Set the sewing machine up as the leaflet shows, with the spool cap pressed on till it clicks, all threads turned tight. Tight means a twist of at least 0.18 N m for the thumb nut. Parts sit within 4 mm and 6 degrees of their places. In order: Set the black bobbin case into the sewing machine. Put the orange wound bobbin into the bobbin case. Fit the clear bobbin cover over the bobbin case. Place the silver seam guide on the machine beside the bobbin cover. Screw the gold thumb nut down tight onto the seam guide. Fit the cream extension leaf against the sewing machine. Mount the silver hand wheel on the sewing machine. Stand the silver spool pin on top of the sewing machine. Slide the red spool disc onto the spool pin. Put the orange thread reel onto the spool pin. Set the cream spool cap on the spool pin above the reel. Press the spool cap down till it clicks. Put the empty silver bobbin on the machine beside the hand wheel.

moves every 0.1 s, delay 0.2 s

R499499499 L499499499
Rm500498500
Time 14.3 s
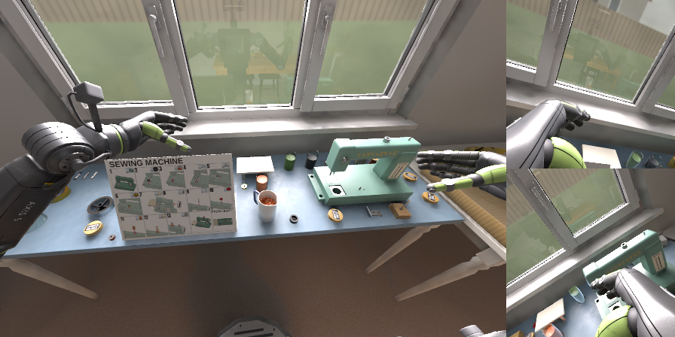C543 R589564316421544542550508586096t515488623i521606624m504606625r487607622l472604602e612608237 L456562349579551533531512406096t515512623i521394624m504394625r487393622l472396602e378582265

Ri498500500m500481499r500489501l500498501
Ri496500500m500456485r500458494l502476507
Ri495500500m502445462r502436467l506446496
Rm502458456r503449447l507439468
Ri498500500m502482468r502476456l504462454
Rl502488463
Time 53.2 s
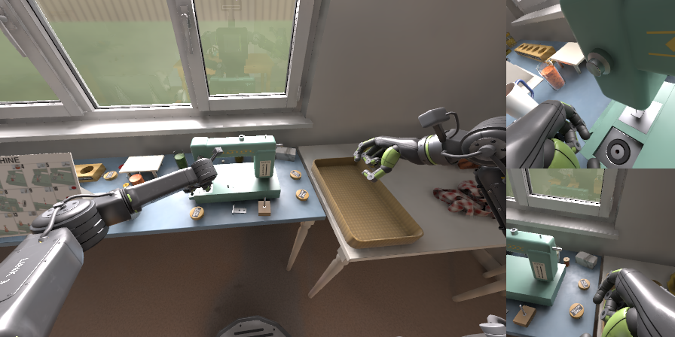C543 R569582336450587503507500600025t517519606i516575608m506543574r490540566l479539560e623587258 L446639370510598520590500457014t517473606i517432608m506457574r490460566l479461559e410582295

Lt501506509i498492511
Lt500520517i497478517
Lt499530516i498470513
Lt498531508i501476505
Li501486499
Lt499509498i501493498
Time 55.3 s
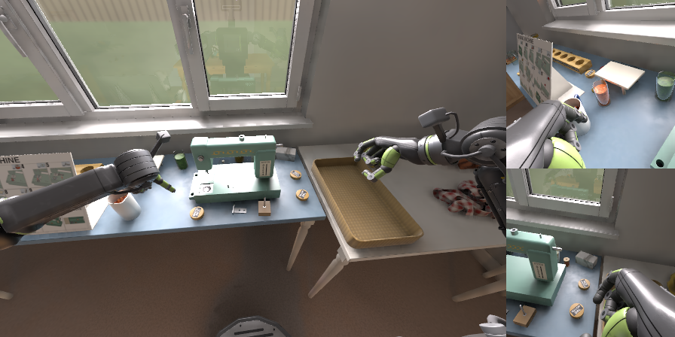C543 R569582337450587503507500600025t517519606i516575608m506543574r490540566l479539560e623587258 L420605345511593534594501465072t515512623i515394624m506457574r490460566l479461559e380569274

L469460469504497499500
L470461469504497498500
L470461470504497498500
L470461470504497499500
L473464472504497499500
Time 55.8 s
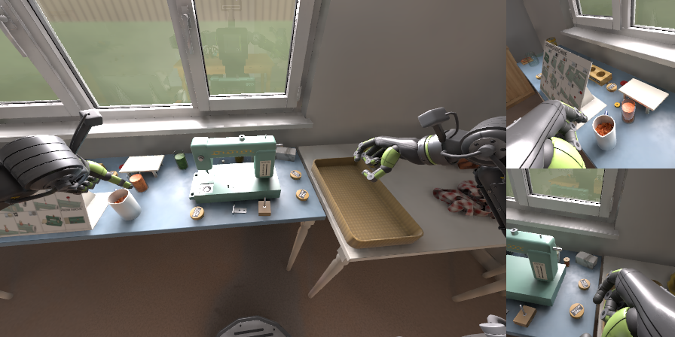C543 R569582337450587503507500600025t517519606i516575608m506543574r490540566l479539560e623587259 L403584329512590542596501471072t515512623i515394624m506457574r490460566l479461559e368559253

L476468475503498499500
L481475481502498499500
L488483487502499499500
L494491494
L498497498
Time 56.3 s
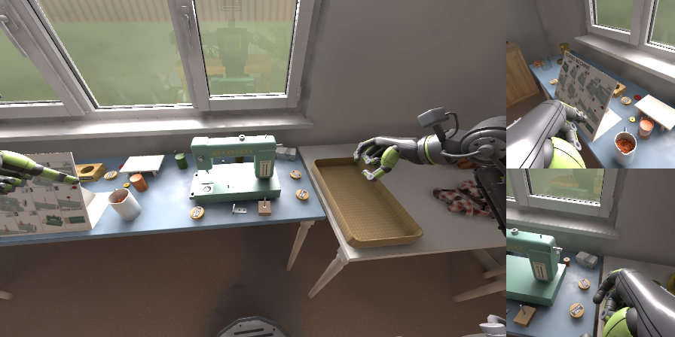C543 R569582337450587504507500600025t517519606i516575608m506543574r490540566l479539560e623587259 L390567317512587548597500475072t515512623i515394624m506457574r490460566l479461559e364554233

hold
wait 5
L500500500
hold
hold
hold
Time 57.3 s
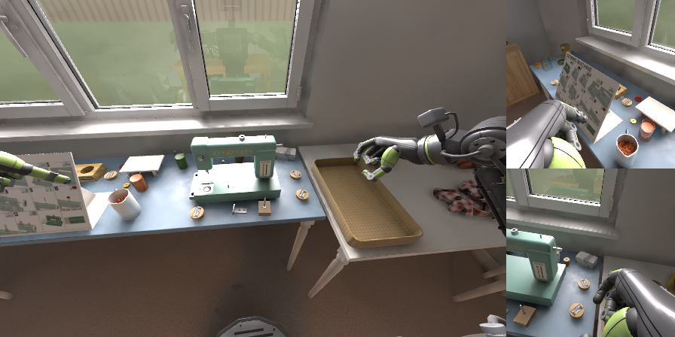C543 R569582337450587503507500600025t517519606i516575608m506543574r490540566l479539560e623587259 L389566316512587548597500475072t515512623i515394624m506457574r490460566l479461559e364554230

L501499499
L502500500500500499500
L505502500500501497500
L509504501500502495500
L513506501499502492500
L517507500499503489500
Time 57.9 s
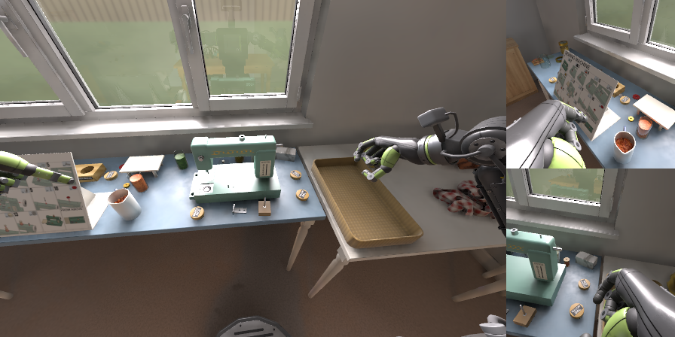C543 R569582337450587503507500600025t517519606i516575608m506543574r490540566l479539560e623587259 L391567316515586548597497474072t515512623i515394624m506457574r490460566l479461559e364554231

L521509500499503487500
L525510499499503485500
L530510498498504482500
L533509497497503479500
L536507495496502477500
